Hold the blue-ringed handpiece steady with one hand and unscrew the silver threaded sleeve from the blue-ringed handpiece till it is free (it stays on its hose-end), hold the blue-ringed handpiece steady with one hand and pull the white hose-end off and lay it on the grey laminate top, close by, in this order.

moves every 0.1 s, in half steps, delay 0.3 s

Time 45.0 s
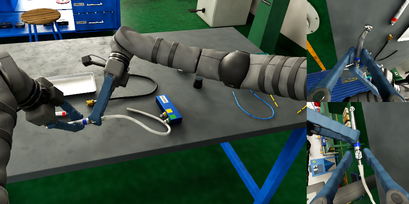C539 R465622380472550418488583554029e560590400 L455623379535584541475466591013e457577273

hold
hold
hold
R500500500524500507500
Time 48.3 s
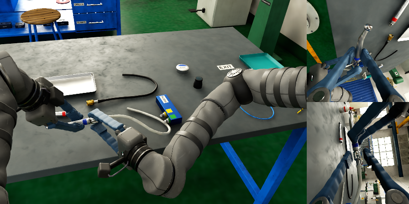C539 R464622382430507571496400505029e564601397 L455623379535584542475466591013e457577272

R501502490373502468500e527454541
R503500489372502466500
R503498489372504466500
R503496489370504468500
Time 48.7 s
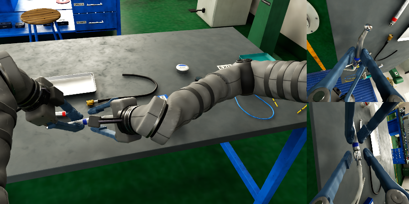C539 R464623383438560551481426564029e568597402 L455623379535584542475466591013e457577272

R501494490370504468500
R499492493372504469500
R500492494372504469500
R500490494373506471500
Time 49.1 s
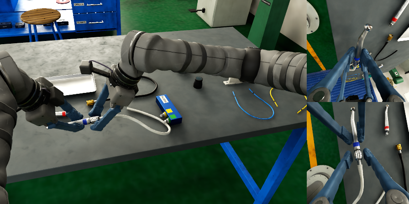C539 R465624381453588497475490596029e571590407 L455623378535584542475466591013e457577272

R500490494387504474500
R499492496407504479500
R499494496439502487500
R499498499469502494471
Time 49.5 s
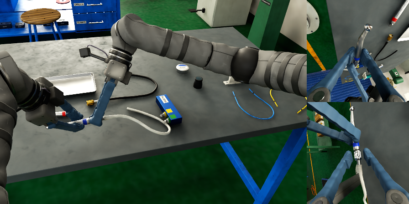C539 R465623380468572438482560578029e568590406 L455623379535584542475466591013e457577272

hold
R500500500
hold
hold
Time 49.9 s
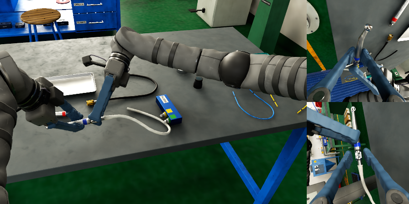C539 R465622380471549418488583554029e560590400 L455623379535584541475466591013e457577273

hold
hold
hold
R501500501524500504500
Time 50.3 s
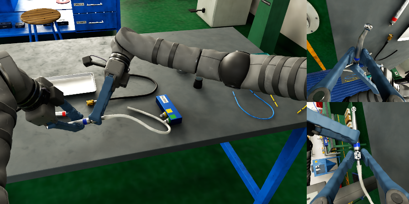C539 R465622380471549418488584554016e560590400 L455623379535584542475466591013e457577272

R501502501549498510500
R501504504580498519500e553500537
R501504504602496526500
R500502506616494532500
R500500506623494533500
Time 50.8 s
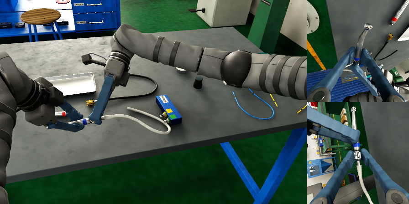C539 R465622380471557423486577562016e563590402 L455623378536584542475466591013e458577273

R499500507623494533500
R499498507623492533500e501506499
R499496507623492533500
R497492506623492533500
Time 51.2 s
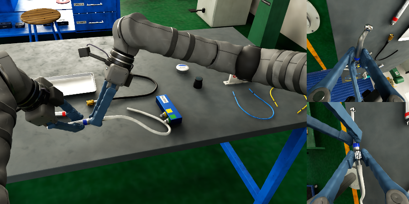C539 R465623380461587469477523595016e571589408 L455623378536584541475466591013e458577273

R497490506624494535500
R497490503626494534500
R499488501626494534500
R500488500624494532500e472536460
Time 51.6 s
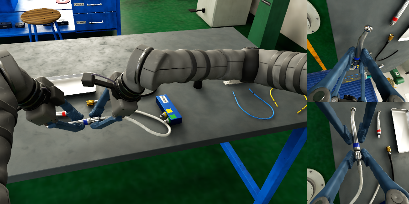C539 R465624382445578529476452585016e570591406 L455623379536584541475466591013e458577273

R500488497612494528500e473524467
R500490494590496523500e476514473
R500492494559496515500
R500494494530498507513
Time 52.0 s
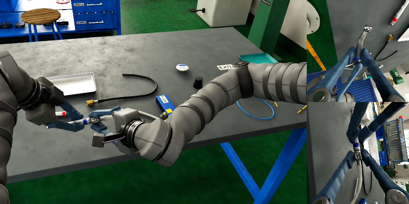C539 R464623383432530567489406531016e566599400 L455623379535584541475466591013e458577273

hold
hold
hold
R501502501496500499500
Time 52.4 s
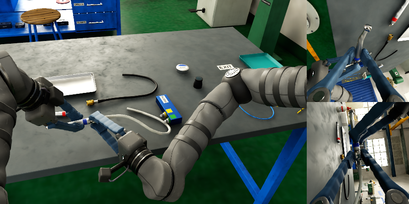C539 R464622382430494571499400491016e563601396 L455623378536584541475466591013e457577272

R500502503476500493500
R500504503451502487500
R500504503420504478500e520484523
R500506500397504472500e522476531
